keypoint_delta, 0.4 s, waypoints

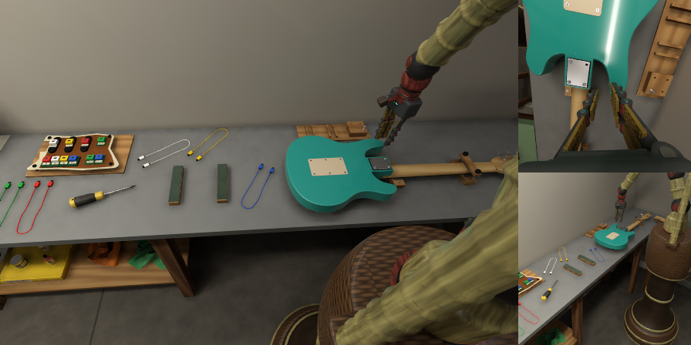R 461 694 718, 0 100 -1, -29 1 96, 25. Base. Camera 832, 2 78 62, 100 -3 0

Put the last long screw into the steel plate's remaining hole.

R495504552535500523467499483 B500500500
